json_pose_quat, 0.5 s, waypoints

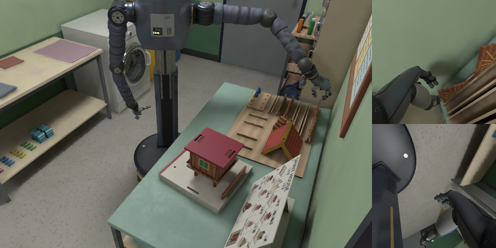R -157 -171 558, -63 68 -39, -27 -65 -71, 96, tips 15 -12 123, 21 106 124, 4 106 125, -13 107 122, -28 104 102. L 318 849 976, -25 22 -94, -52 -85 -6, 26, tips 15 -26 125, 24 -67 125, 6 -67 125, -10 -40 66, -22 -39 59. Base. Camera 1608 60 1821, -78 4 -62, 4 100 1
{"right": {"position": [-0.157, -0.171, 0.558], "rotation": [0.416, -0.832, -0.023, 0.365], "gripper": 0.096, "thumb": [0.015, -0.012, 0.123], "index": [0.021, 0.106, 0.124], "middle": [0.004, 0.106, 0.125], "ring": [-0.013, 0.107, 0.122], "little": [-0.028, 0.104, 0.102]}, "left": {"position": [0.318, 0.849, 0.976], "rotation": [0.073, -0.950, 0.264, 0.153], "gripper": 0.026, "thumb": [0.015, -0.026, 0.125], "index": [0.024, -0.067, 0.125], "middle": [0.006, -0.067, 0.125], "ring": [-0.010, -0.040, 0.066], "little": [-0.022, -0.039, 0.059]}, "base": [0.000, 0.000, 0.000]}

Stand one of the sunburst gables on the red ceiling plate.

{"right": {"position": [-0.157, -0.172, 0.558]}, "left": {"position": [0.306, 0.868, 0.974], "rotation": [0.076, -0.949, 0.262, 0.158], "thumb": [0.015, -0.027, 0.125], "index": [0.024, -0.068, 0.126], "middle": [0.006, -0.068, 0.126]}}
